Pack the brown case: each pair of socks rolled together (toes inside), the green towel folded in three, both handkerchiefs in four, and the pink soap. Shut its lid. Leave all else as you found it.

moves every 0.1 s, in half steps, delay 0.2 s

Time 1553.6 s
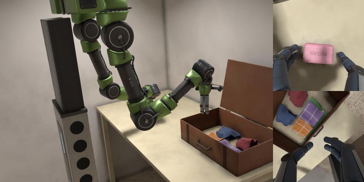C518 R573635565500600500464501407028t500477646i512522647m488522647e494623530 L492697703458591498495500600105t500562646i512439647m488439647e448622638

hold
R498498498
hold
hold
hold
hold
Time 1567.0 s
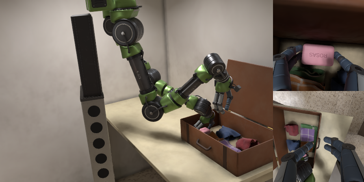C518 R589626541500600500422500437028t500477646i512522647m488522647e509622550 L583695625482591538591500542081t500549645i512451646m488451647e509610638

Lt500504500i500496500m500496500
Lt500508500i500493500m500493500
Li500495500m500495500
Lt500504500
hold
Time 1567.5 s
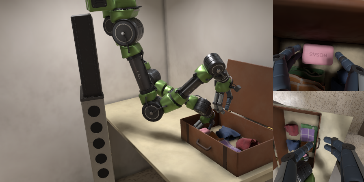C518 R589626541500600500422500437028t500477646i512522647m488522647e509622550 L583695625482591538591500542094t500556645i512444647m488444647e509610638

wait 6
L498486502
L498474500
L498462500
L500458498
L500458498
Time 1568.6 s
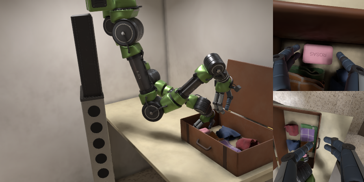C518 R589626541500600500422500437028t500477646i512522647m488522647e509622550 L583692625482591538591500542098t500558645i512443647m488443647e508611639

L500456500
L500444504496500498500
L500430506492498495500
L499420508488500495500
L499416510486500495500
